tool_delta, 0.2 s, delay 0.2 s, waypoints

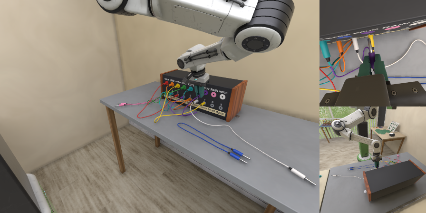R 211 304 748, 21 96 21, 72 0 -70, 12. Base. Camera 1289, -2 45 90, 100 3 0

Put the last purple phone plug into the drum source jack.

R510500502500496500488 B500500500
